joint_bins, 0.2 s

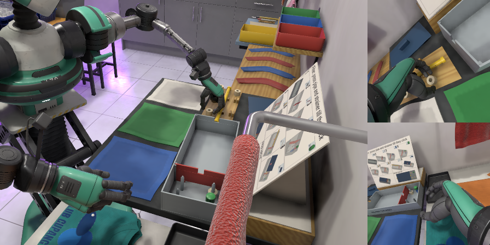R joints 138 46 -147 102 -164 -16 -27, 567 -97 181, -11 78 -62, 99 14 0, 50, tips 15 14 125, 24 79 126, 6 79 125, -10 40 66, -21 39 60. L joints 91 105 -97 116 64 -56 48, 395 499 37, -14 -7 -99, -87 -46 16, 33, tips 15 -23 124, 24 -71 125, 6 -71 125, -10 -40 66, -21 -39 60. Torso joints 225. Base. Camera 969 -353 664, -53 63 -57, 75 66 4

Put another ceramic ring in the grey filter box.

129 129 128 129 128 128 128 134 128 128 128 128 128 128 128 128 128 128 128 128 128 128 128 126 138 122 145 95 139 162 65 129 122 127 128 130 128 128 131 128 128 127 127 128 128 127 128 128 128 128
